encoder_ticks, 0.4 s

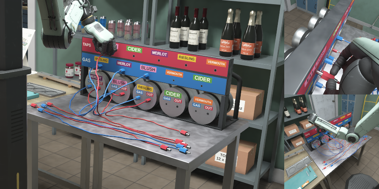R joints -28 27 87 -37 -109 111, 658 165 236, 33 13 -93, 1 -99 -13, 2, tips 22 40 129, 24 69 131, 8 54 76, -13 52 67. Torso joints 809. Base. Camera -860 -985 558, 82 51 -25, 54 -84 7
1727,2355,3034,1632,809,3315,2,22,40,129,24,69,131,8,54,76,-13,52,67,809,0,0,2048

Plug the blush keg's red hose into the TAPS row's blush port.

1730,2362,3020,1634,816,3318,0,23,46,126,25,63,127,8,54,76,-13,52,67,809,0,0,2048
